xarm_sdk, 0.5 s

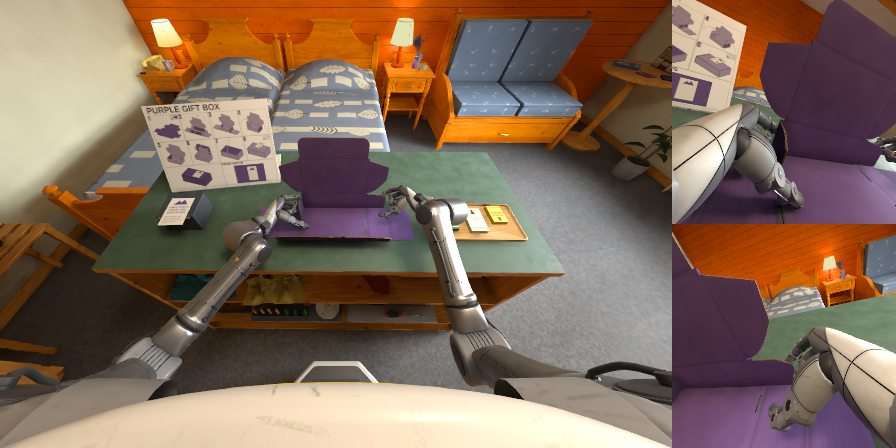R 671 -161 44, 13 76 -64, 99 -16 0, 42, tips 12 11 130, 16 92 132, 7 47 80, -10 44 71. L 650 109 34, 25 -82 -51, -96 -15 -23, 66, tips 10 2 135, 15 -112 134, 7 -48 74, -11 -45 65. Base. Head 0 52. Camera 142 -1 629, 61 0 -80, 0 -100 0
right.set_servo_cartesian([670.7, -161.0, 44.3, 179.8, -50.2, 80.7])
right.set_gripper_position(345)
right.move_thumb(12.4, 10.8, 130.5)
right.move_index(16.0, 91.5, 132.4)
right.move_middle(6.7, 46.7, 80.5)
right.move_ring(-10.5, 43.7, 71.2)
left.set_servo_cartesian([650.3, 109.4, 34.2, -155.2, -56.0, -102.1])
left.set_gripper_position(538)
left.move_thumb(9.9, 1.8, 135.2)
left.move_index(14.9, -112.5, 134.0)
left.move_middle(6.9, -47.5, 73.8)
left.move_ring(-10.8, -44.9, 65.3)
base.move(0.0, 0.0, 0.0)
head.move(-0.1, 52.1)

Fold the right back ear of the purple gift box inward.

right.set_servo_cartesian([628.5, -140.9, 45.0, 179.7, -50.1, 80.9])
right.set_gripper_position(344)
right.move_thumb(12.4, 10.8, 130.9)
right.move_index(15.9, 91.4, 132.4)
right.move_middle(6.7, 46.7, 80.6)
right.move_ring(-10.5, 43.0, 70.8)
left.set_servo_cartesian([650.2, 106.5, 23.1, -152.4, -54.5, -104.8])
left.set_gripper_position(408)
left.move_thumb(8.9, -1.2, 135.5)
left.move_index(16.3, -105.2, 136.2)
left.move_middle(6.9, -47.5, 73.4)
left.move_ring(-10.8, -44.8, 65.0)
base.move(-0.2, 0.0, 0.0)
